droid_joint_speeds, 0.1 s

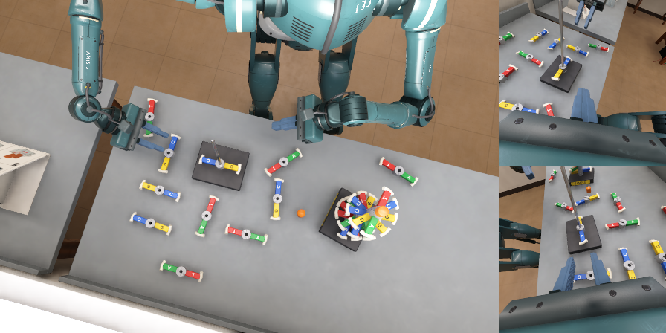R joints 30 101 -50 94 -30 69 -98, 361 -434 145, 20 71 -67, 96 -27 0, 30. L joints 45 12 -51 119 -114 78 -12, 333 -120 180, -4 -79 -61, -100 5 0, 0. Torso joints 342. Base. Camera 635 -207 1110, -20 1 -98, 2 100 1

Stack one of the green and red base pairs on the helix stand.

[0.00, 0.00, 0.00, 0.00, 0.00, 0.00, 0.00, 0.73, 0.00, 0.00, 0.00, 0.00, 0.00, 0.00, 0.00, 1.00, 0.000, 0.000, 0.000, 0.00]
